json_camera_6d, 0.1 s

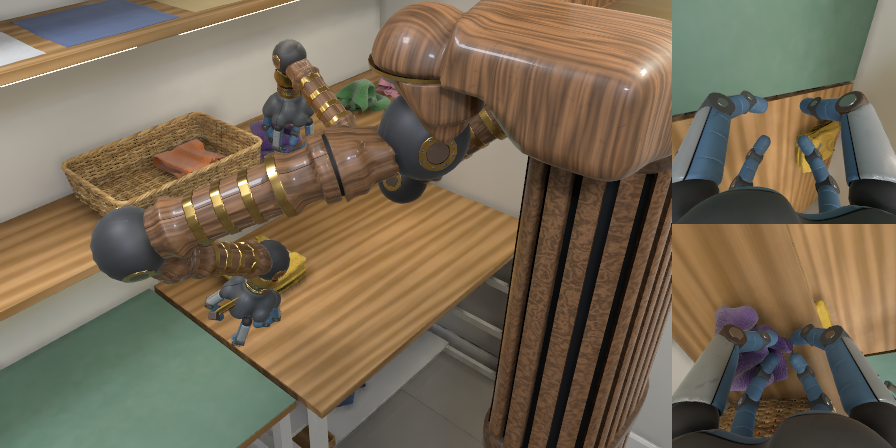R -130 -210 1760, -7 67 74, -41 66 -63, 33, tips 0 -26 179, 27 0 179, 0 26 179, -26 0 178. L -229 224 1536, -34 54 77, -94 -22 -26, 70, tips 0 44 179, 45 0 179, 0 -45 179, -45 0 179. Base. Camera 1196, -3 -83 -55
{"right": {"position": [-0.130, -0.210, 1.760], "rotation": [0.911, 0.343, -0.231, -0.408, 0.656, -0.635], "gripper": 0.033, "thumb": [0.000, -0.026, 0.179], "index": [0.027, 0.000, 0.179], "middle": [0.000, 0.026, 0.179], "ring": [-0.026, 0.000, 0.178]}, "left": {"position": [-0.229, 0.224, 1.536], "rotation": [-0.036, 0.813, -0.581, -0.941, -0.224, -0.255], "gripper": 0.070, "thumb": [0.000, 0.044, 0.179], "index": [0.045, 0.000, 0.179], "middle": [0.000, -0.045, 0.179], "ring": [-0.045, 0.000, 0.179]}, "base": [0.000, 0.000, 0.000]}

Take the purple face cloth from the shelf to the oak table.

{"right": {"position": [-0.130, -0.210, 1.760], "rotation": [0.911, 0.342, -0.231, -0.408, 0.656, -0.635], "gripper": 0.028, "thumb": [0.000, -0.022, 0.179], "index": [0.023, 0.000, 0.179], "middle": [0.000, 0.021, 0.179], "ring": [-0.022, 0.000, 0.178]}, "left": {"position": [-0.229, 0.224, 1.536], "rotation": [-0.036, 0.813, -0.581, -0.941, -0.224, -0.255], "gripper": 0.070, "thumb": [0.000, 0.044, 0.179], "index": [0.045, 0.000, 0.179], "middle": [0.000, -0.045, 0.179], "ring": [-0.045, 0.000, 0.179]}, "base": [0.000, 0.000, 0.000]}
